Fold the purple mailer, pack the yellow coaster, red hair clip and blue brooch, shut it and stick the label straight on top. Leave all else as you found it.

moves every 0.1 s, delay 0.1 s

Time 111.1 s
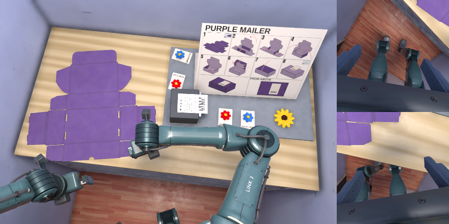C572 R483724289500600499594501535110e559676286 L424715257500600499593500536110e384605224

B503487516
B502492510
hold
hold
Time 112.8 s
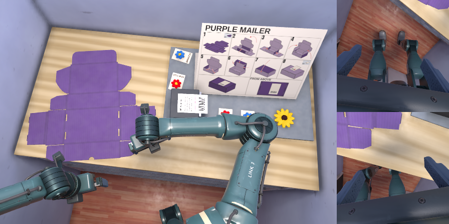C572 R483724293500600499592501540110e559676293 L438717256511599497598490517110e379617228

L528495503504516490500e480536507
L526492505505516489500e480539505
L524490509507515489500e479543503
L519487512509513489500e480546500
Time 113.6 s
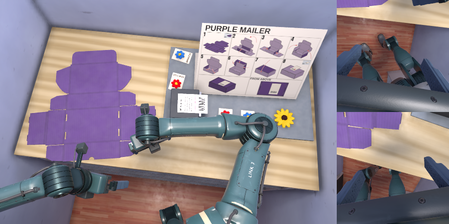C572 R483724293500600499592501540110e559676293 L455708264537593507591466475110e365649229

L477489526513499495500e486548479
L467492526512497498500e488546476
L459496524512494500500e489541472
L451500521510492502500e491538470
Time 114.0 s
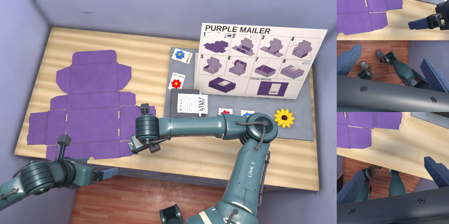C572 R483724293500600499592501540110e559676293 L446703274544587524588464469110e359668221

L445503516508490505500e493534469
L441507511506489507500e495531468
L438510506504488508500e496526468
L437512500502488508500e497522468
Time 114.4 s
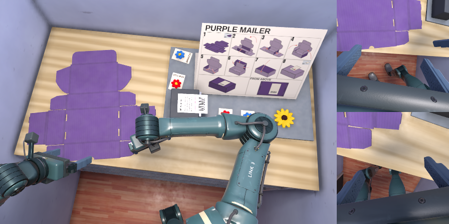C572 R483724293499600499592501540110e559675293 L420705282533585541594474478110e356686204

L439512495501489509500e498518469
L442512490500489510500e499515471
L447511487499490510500e499511474
L453509486498491509500e499508477
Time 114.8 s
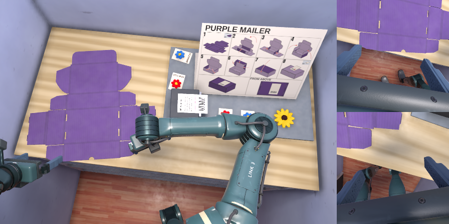C572 R483724293500600499592501540110e559675293 L398710280517587546599485492110e355691194

L459508486497492508500e500505482
L466506487497494506500e500504485
L474505489498495505500e500503487
L481503491498496504500e500502491
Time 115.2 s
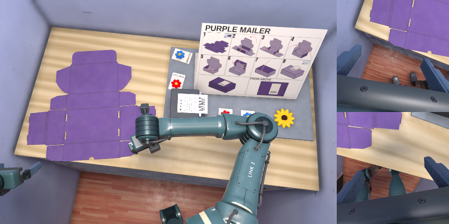C572 R483724293500600499592501540110e559676293 L379713274501590543600497505110e355694184

L489502494e500501495
hold
hold
L500500500500500501500
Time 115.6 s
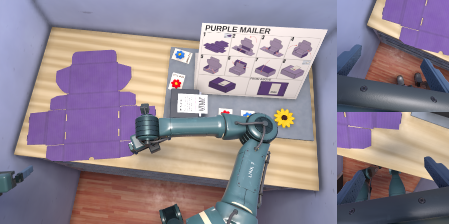C572 R483724293500600499592501540110e559676293 L374714272498591542600499507110e355694183

hold
hold
R499500499
R497501498498502502500
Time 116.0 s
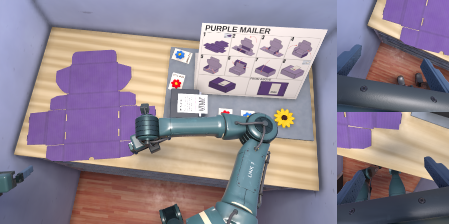C572 R483724293500600499592501540110e559676293 L374714272497591542600500507110e355694183

R493501495496504504500
R489502491494507505500
R485502487492509507500e499504499
R480501485489512509500e500503499
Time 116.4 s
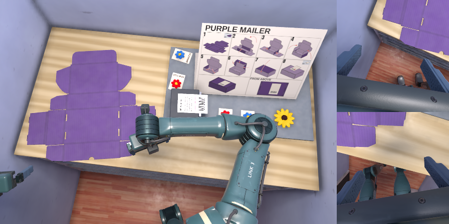C572 R481724291495600494594507535110e559677293 L374714272497591542600500507110e355694183

R477499483486515511500e500505498
R472496479483518512500e499507498
R468493478480521512500e499508498
R465488478477524512500e499509498
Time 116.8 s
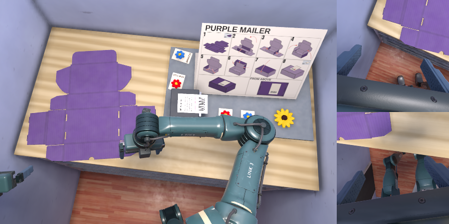C572 R471724284478595478596525511110e558679292 L374714272497591542600500507110e355694183

R463484479472527513500e500511496
R460478482468530513500e500511496
R459471488464532511500e500511496
R459466494459533510500e499513495
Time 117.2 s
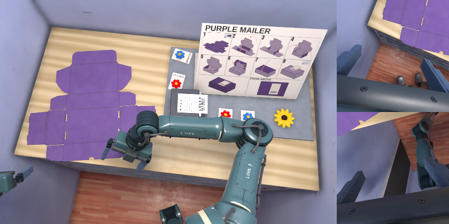C572 R456717275450576458586535463110e558683291 L374714272497591542600500507110e355694183

R461461503455534510500e500513494
R463459513451535509500
R467458526447535508500
R472459538442534508500
